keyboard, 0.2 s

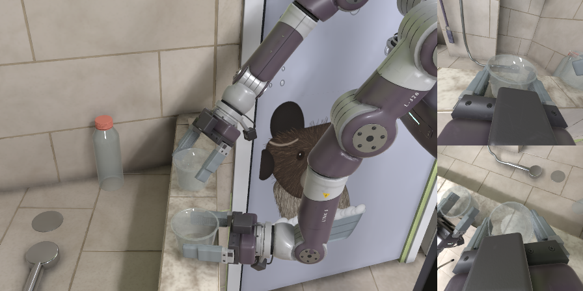R -43 605 816, -56 72 -41, -58 0 81, 84. L -30 652 653, -99 4 12, 12 0 99, 79. Camera 1643, 2 56 83, 100 -3 0

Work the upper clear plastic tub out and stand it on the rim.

R> f19 w4 x7 L> x8
